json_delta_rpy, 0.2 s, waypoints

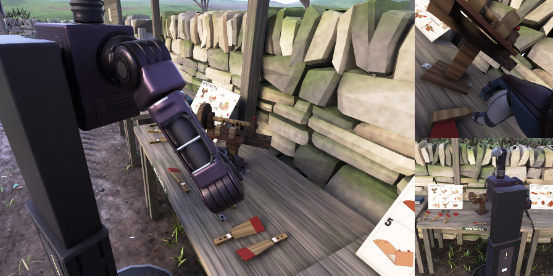R 452 -174 82, 30 5 -95, 95 -10 29, 30, tips 13 18 105, 20 61 106, 5 61 105, -8 34 55, -18 33 50. Base. Camera -224 -581 617, 69 57 -44, 65 -76 3

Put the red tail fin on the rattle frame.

{"arm": {"position": {"x": 0.0, "y": 1.9, "z": -5.4}, "rotation": {"roll": -7.2, "pitch": 2.0, "yaw": 7.4}, "thumb": {"thumb_x": 0.1, "thumb_y": -0.3, "thumb_z": 0.0}, "index": {"index_x": 0.1, "index_y": 0.4, "index_z": 0.2}, "middle": {"middle_x": 0.0, "middle_y": -0.5, "middle_z": 0.1}, "little": {"little_x": 0.2, "little_y": 0.0, "little_z": 0.1}}, "base": {"forward": 0.1, "left": -0.1, "turn_left": 0.0}}
